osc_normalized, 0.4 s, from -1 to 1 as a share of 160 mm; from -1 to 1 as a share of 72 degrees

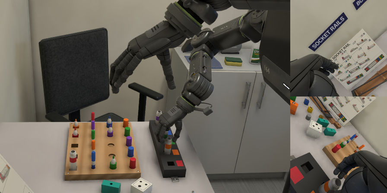R 366 -142 82, 0 1 -100, 97 26 0, 29, tips 12 18 105, 20 60 105, 6 60 106, -8 34 56, -18 33 50. L 529 266 465, 0 0 -100, -100 0 0, 81, tips 13 10 103, 18 -89 104, 3 -90 105, -11 -90 102, -24 -88 86. Base. Camera 621 836 720, -15 -89 -43, -99 13 7

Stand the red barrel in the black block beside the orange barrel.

[0.110, 0.018, 0.542, -0.002, 0.000, 0.009, 0.27, 0.000, 0.000, 0.000, 0.000, 0.000, 0.000, 0.000, 0.000, 0.000, 0.000, 0.000, 0.000, 0.000, 0.000, 0.000, 0.000, 0.000, 0.000, 0.000, 0.000, 0.000, -1.00, 0.000, 0.000, 0.000, 0.000, 0.000, 0.000, 0.000, 0.000, 0.000, 0.000, 0.000, 0.000, 0.000, 0.000, 0.000, 0.000, 0.000, 0.000]
